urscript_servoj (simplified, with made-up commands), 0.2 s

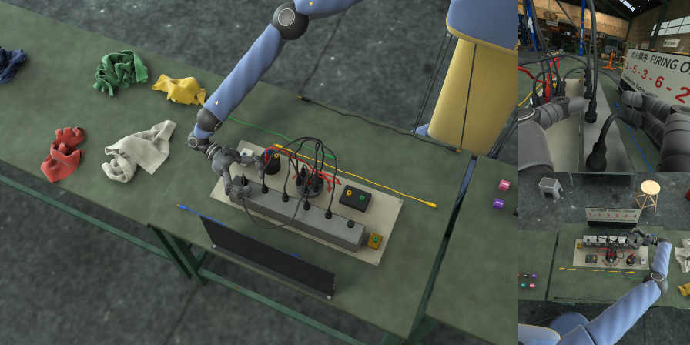R joints 62 47 -95 33 -17 92 126, 883 -534 1021, 16 98 -15, 98 -14 11, 55, tips 0 -38 162, 15 36 163, -15 43 164. Torso joints 931. Base. Camera 1499 12 2623, -36 -31 -88, -50 86 -9
servoj([1.0796, 0.8237, -1.6527, 0.5764, -0.2957, 1.6037, 2.1991])
rq_move(162)
set_thumb([0.000, -0.038, 0.162])
set_index([0.015, 0.036, 0.163])
set_middle([-0.015, 0.043, 0.164])
set_torso([0.931])
set_base([0.000, 0.000, 0.0000])

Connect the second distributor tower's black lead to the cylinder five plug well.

servoj([1.0913, 0.8268, -1.6549, 0.5812, -0.3019, 1.6020, 2.2024])
rq_move(166)
set_index([0.015, 0.037, 0.163])
set_middle([-0.015, 0.038, 0.163])
